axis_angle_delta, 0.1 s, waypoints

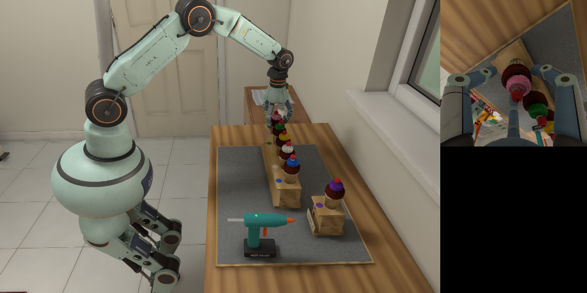R 542 192 909, -1 0 -100, 44 -90 0, 66, tips 0 -41 146, 36 20 147, -35 20 147. Base. Camera 305 -843 1487, 1 83 -56, 100 -3 -3

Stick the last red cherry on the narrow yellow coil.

position: 0.7 0.0 0.0; gripper: 6.5; thumb: 0.0 -0.1 0.0; index: 0.0 0.0 0.0; middle: 0.0 -0.1 -0.1
base: 0.0 0.0 0.0
